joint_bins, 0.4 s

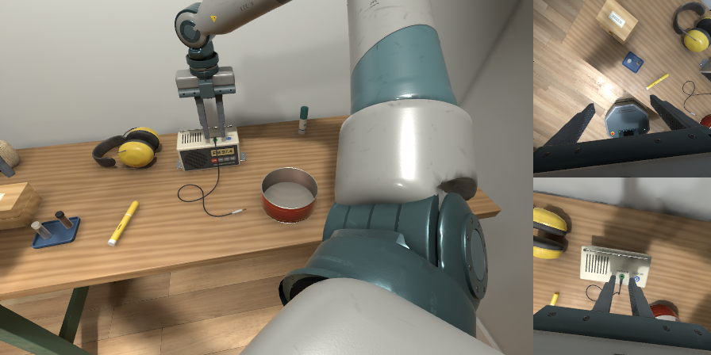R joints -37 127 19 101 -64 64 -112, 554 -486 117, 0 0 -100, -71 -71 0, 30. L joints 95 8 -66 83 92 -115 77, 602 -23 259, 0 0 -100, 0 -100 0, 128. Torso joints 608. Camera 102 -70 536, 40 -59 -70, -83 -56 0

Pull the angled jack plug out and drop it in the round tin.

124 128 128 128 127 124 132 60 128 128 128 128 128 128 128 255 128
